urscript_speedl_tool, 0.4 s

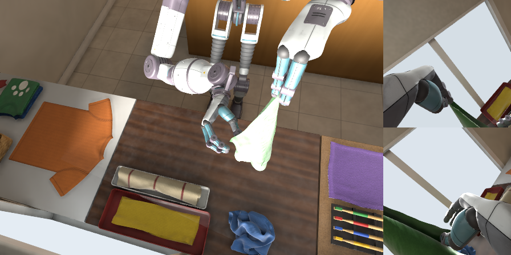R 79 710 297, 50 15 -85, -86 0 -51, 28, tips 21 33 153, 30 82 154, 6 83 154. L 153 411 281, -13 92 -36, 48 38 79, 0, tips 15 -57 150, 30 -55 152, 7 -67 157. Base. Camera 1812, -6 89 45, 100 7 0

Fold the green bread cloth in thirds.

speedl(in_tool([0.002, -0.008, 0.015, 0.62, 0.02, -0.09]), a=5) # right
rq_move(193) # right
set_thumb([0.000, 0.000, 0.000]) # right
set_index([0.000, 0.000, 0.000]) # right
set_middle([0.000, 0.000, 0.000]) # right
speedl(in_tool([0.000, 0.000, 0.000, 0.00, 0.00, 0.00]), a=5) # left
rq_move(255) # left
set_thumb([0.000, 0.000, 0.000]) # left
set_index([0.000, 0.000, 0.000]) # left
set_middle([0.000, 0.000, 0.000]) # left
set_base([0.000, 0.000, 0.000])
